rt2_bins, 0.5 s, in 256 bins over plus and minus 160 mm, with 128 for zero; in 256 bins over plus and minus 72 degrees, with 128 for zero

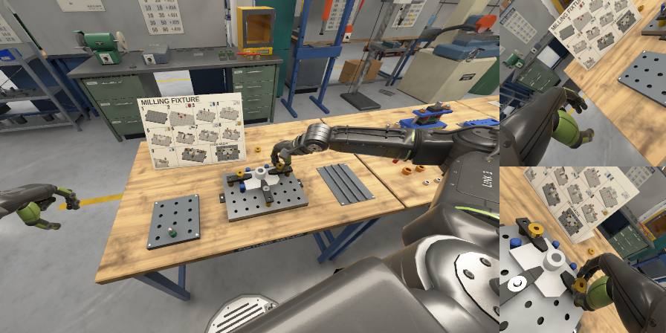R 481 -324 92, 0 -1 -100, 99 17 0, 24, tips 15 28 124, 24 67 125, 6 67 125, -9 41 57, -21 40 52. L 490 333 161, -1 0 -100, -90 43 1, 39, tips 15 -20 124, 24 -74 125, 6 -74 125, -10 -40 66, -21 -39 59. Base. Head -23 46. Camera 97 -30 575, 64 -27 -72, -39 -92 0

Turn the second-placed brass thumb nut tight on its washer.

0 128 128 128 129 128 37 230 128 129 128 128 128 128 128 128 128 127 130 127 128 129 127 128 128 128 128 128 128 150 128 128 128 128 128 128 128 128 128 128 128 128 128 128 128 128 128 128 128 128
